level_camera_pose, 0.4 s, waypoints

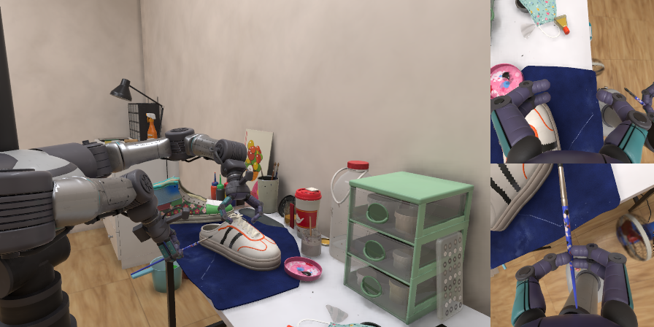R -134 296 586, 39 86 32, 20 26 -94, 0, tips 0 -7 85, 8 4 85, -8 4 85. L -3 247 630, 19 78 -60, -91 -9 -41, 46, tips 0 30 85, 8 -27 86, -8 -27 86. Camera 388, 0 18 98, 100 0 0
R467574397539586532520526406000t500500500i500500500m500500500 L499562407519578440409491459046t500500500i500500500m500500500

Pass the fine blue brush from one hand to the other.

R479567394563563546529535411000t500508494i500493495m500493495 L497552407529569434418482445025t500489498i500510499m500510499
